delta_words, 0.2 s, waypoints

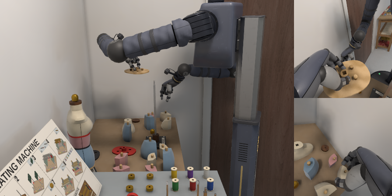R 90 507 1646, -23 96 -14, -50 0 86, 24, tips 15 20 124, 15 74 125, 6 43 75, -10 40 67, -21 39 60. L -66 286 1514, 42 89 -15, -61 16 -77, 10, tips 16 -29 124, 15 -62 126, 7 -45 63, -10 -43 56, -22 -42 51. Base. Camera 680, -1 29 96, 100 3 0

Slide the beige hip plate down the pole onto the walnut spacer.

R right 0t500500500i500500500m500500500l500500500 L right 18 up 7 near 21 cw 9 close 10t501485496i502513496m500500501r500500500l500500501 B500500500
